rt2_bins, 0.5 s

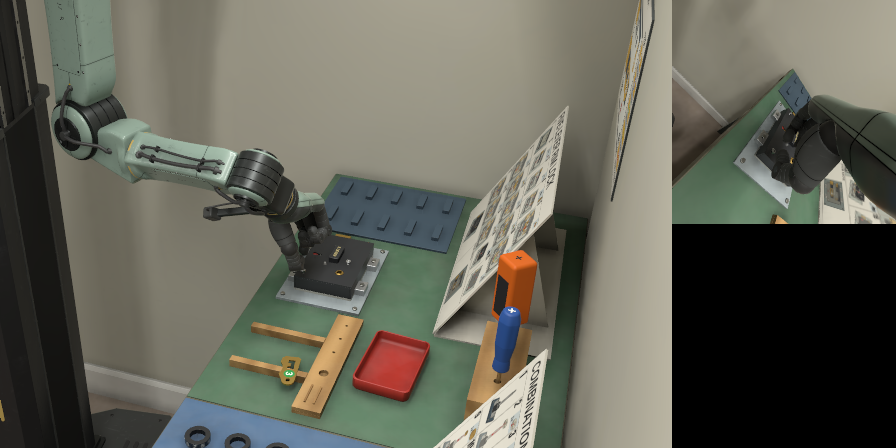R 428 -3 61, 29 1 -96, 7 100 3, 6, tips 22 39 129, 24 74 130, 8 53 89, -13 49 80. Base. Camera 631 -1249 899, -10 85 -52, 99 14 4

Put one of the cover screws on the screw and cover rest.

0 128 128 109 128 127 129 242 128 128 128 128 128 128 128 128 128 128 128 128 128 128 128
